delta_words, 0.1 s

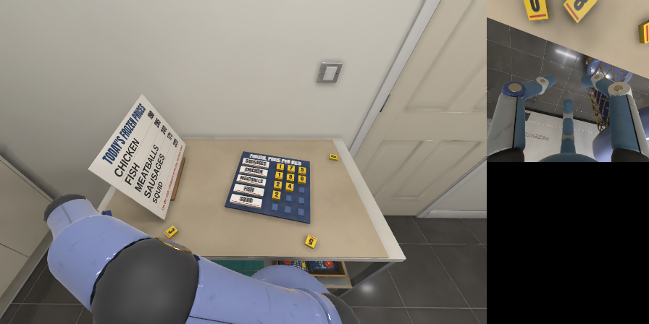R -350 606 192, -1 100 -7, 98 0 -19, 47, tips 0 -32 147, 28 16 146, -27 16 146. Base. Camera 681, 0 71 70, 100 0 0

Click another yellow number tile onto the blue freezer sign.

R left 42 down 7 away 44 tipaway 2 ccw 3 open 1i500500500m500500500 B500500500
